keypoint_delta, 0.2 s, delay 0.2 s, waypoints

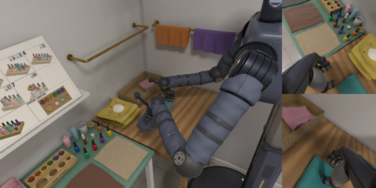R 98 836 1085, -17 99 -3, 54 12 83, 42, tips 15 18 124, 21 75 126, 4 76 125, -13 76 121, -28 78 109. L -38 726 773, 6 68 73, 62 -60 51, 32, tips 15 -23 124, 21 -70 125, 4 -70 125, -13 -70 122, -28 -73 109. Base. Camera 858, -5 58 82, 100 8 0

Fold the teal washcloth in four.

R500504501502501501497500494t500500500i500499500m500499500r500500500l500500500 L500500500t500500500i500500500m500500500l500500501 B500500500
